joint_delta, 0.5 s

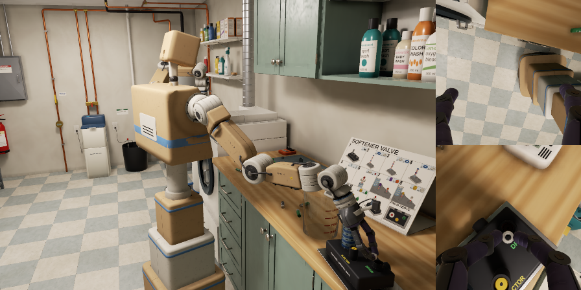R joints 17 42 70 58 4 -70 83, 195 -877 97, 16 -52 -84, -95 -30 0, 12, tips 0 -15 147, 0 13 146. L joints 132 48 -122 106 -84 26 -128, 365 367 276, 0 0 -100, 0 -100 0, 126, tips 0 75 146, 0 -74 147. Torso joints 619. Base. Camera -599 -1338 642, 51 82 -26, 84 -53 -2

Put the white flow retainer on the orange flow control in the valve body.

R521535488413497550502488t500505498i500494498 B500500500
